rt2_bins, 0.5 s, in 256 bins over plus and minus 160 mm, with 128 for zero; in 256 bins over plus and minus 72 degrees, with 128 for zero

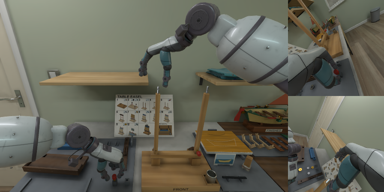R 779 -40 1279, 15 16 -97, 68 70 22, 100, tips 21 -2 153, 34 118 155, 10 118 155. L 670 135 862, 0 -1 -100, -26 97 -1, 16, tips 21 -33 153, 23 -84 155, 9 -54 93. Base. Head 0 20. Camera 241 0 1392, 94 0 -34, 0 -100 0

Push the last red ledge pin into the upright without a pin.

0 128 128 128 128 128 128 41 128 128 128 128 128 128 128 128 128 128 128 128 128 128 128 235 128 124 128 129 134 128 128 128 128 128 128 128 128 128
